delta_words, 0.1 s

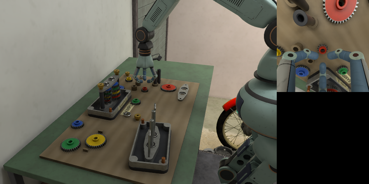R 30 527 1154, 0 100 0, 1 0 -100, 26, tips 0 -21 132, 18 10 132, -18 10 133. Base. Camera 1353, 0 45 89, 100 1 0

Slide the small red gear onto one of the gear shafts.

R left 1 down 6 tipaway 0 open 2t500498500i502502500m498501500 B500500500
